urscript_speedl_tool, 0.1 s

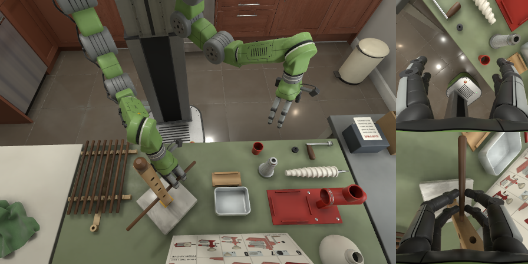R -95 721 222, 28 92 -27, 69 -39 -61, 7, tips 18 -11 147, 18 12 146, -18 11 147, -18 -12 146. L 315 644 466, 14 98 -14, -63 -2 -78, 126, tips 18 74 147, 18 -74 147, -18 -74 147, -18 74 147. Base. Camera 854, -2 86 50, 100 2 0

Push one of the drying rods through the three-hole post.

speedl(in_tool([-0.015, 0.001, 0.002, -0.03, 0.03, 0.01]), a=5) # right
rq_move(255) # right
set_thumb([0.000, 0.000, 0.000]) # right
set_index([0.000, 0.000, 0.000]) # right
set_middle([0.000, 0.000, 0.000]) # right
set_ring([0.000, 0.000, 0.000]) # right
speedl(in_tool([0.000, 0.000, 0.000, 0.00, 0.00, 0.00]), a=5) # left
rq_move(0) # left
set_thumb([0.000, 0.000, 0.000]) # left
set_index([0.000, 0.000, 0.000]) # left
set_middle([0.000, 0.000, 0.000]) # left
set_ring([0.000, 0.000, 0.000]) # left
set_base([0.000, 0.000, 0.00])
